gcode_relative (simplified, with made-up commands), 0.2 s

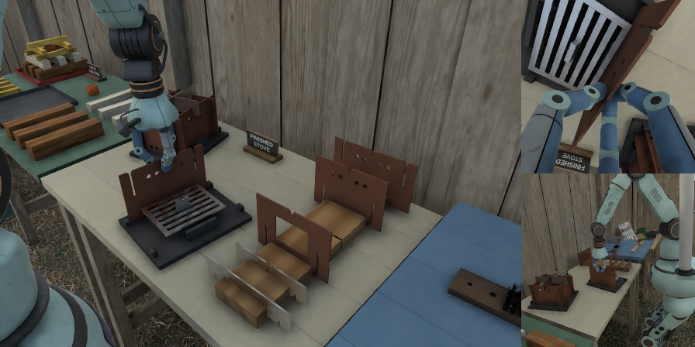R 362 178 117, -1 -5 -100, 18 98 -5, 0, tips 0 -9 146, 6 4 145, -5 4 146. Base. Camera -39 -446 543, 63 56 -54, 65 -76 -3

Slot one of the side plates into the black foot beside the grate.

G91 G1 X-0.2 Y0.7 Z-2.0 A0.0 B0.0 C0.0 S4.3
